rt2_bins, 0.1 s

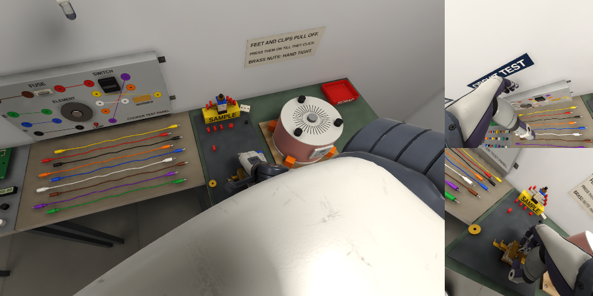R 301 -264 838, 0 0 -100, 95 -31 0, 23, tips 17 21 107, 17 73 107, 7 45 63, -10 43 56, -22 42 51. L 624 -35 1322, 0 0 -100, -100 0 0, 96, tips 15 12 123, 21 -106 124, 4 -106 125, -13 -107 122, -28 -104 102. Base. Head -34 60. Camera 105 -37 1523, 41 -28 -87, -56 -83 0

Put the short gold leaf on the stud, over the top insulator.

0 128 128 126 128 128 128 233 128 128 128 128 128 128 128 128 128 128 128 128 128 128 128 128 128 128 128 128 128 0 128 128 128 128 128 128 128 128 128 128 128 128 128 128 128 128 128 128 128 128
